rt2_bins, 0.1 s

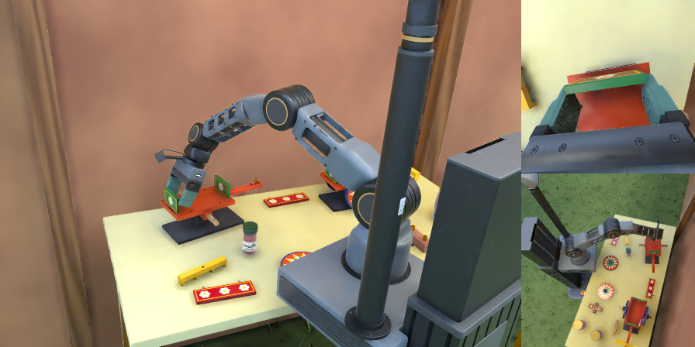R 633 191 882, 2 47 -88, 100 -5 0, 79. Base. Camera -498 811 1585, 70 -57 -44, -62 -79 4

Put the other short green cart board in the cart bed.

0 128 128 128 128 128 128 5 128 128 128
